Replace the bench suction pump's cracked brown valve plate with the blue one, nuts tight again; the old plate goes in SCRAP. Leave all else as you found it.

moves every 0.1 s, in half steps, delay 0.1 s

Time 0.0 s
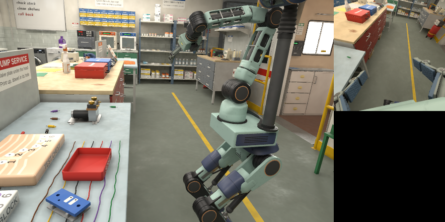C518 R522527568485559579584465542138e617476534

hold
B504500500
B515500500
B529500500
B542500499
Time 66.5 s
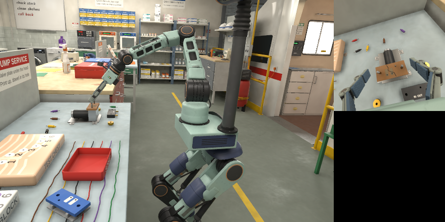C518 R404585551439579492486500599124e526499580

hold
hold
R502522500
R502542500e487512508
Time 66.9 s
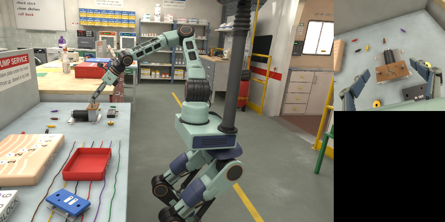C518 R404586550439579492486500599124e525499580

R500542500e485512508
R500530502e488504500
R500516500e492500497
Re498498500
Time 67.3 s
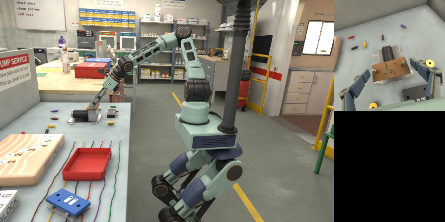C518 R404594550439579491486500599124e522501581

hold
R500500498500498500483
hold
hold
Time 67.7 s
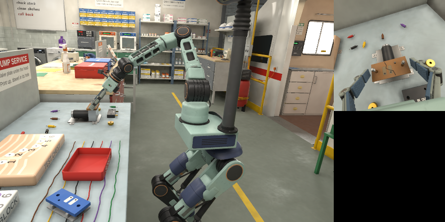C518 R404595550439579491485500599124e522501581

hold
hold
hold
R500500500500500498495
hold
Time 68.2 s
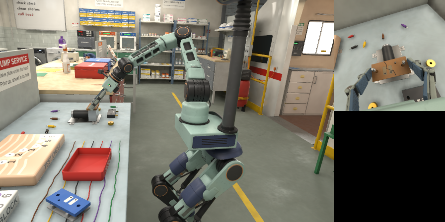C518 R404595550439578491485500599111e522501581

hold
hold
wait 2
R500478500
R500456502
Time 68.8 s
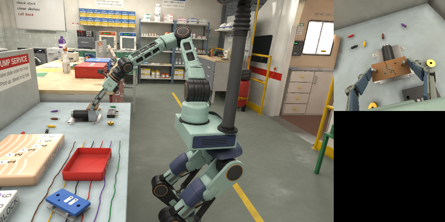C518 R404595550439579491485500599111e522501581

R500442502
R501440496498500502500
R506454477
R510472451
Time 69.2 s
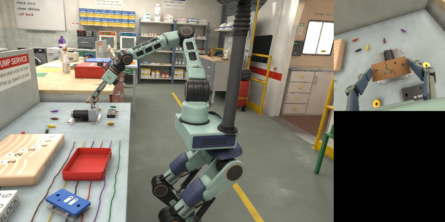C518 R404584550439579491485500599111e527500582

R516486422
R522494402500502500500
R523502392
R523504390
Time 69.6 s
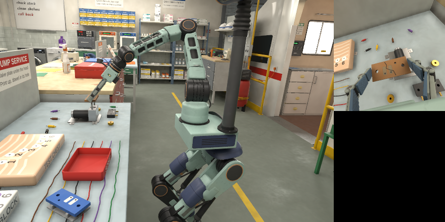C518 R407580538439579491486500599111e526490571

R525506395500502500500
R525508393
R525510391
R525510391498502498500
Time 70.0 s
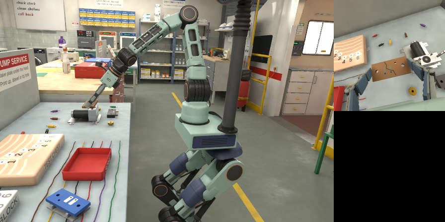C518 R413581515438579493488499599111e523477548

R525512393
R525514393498502500500
R525516395498502500500e469502463
R527516393498502498500e448512494
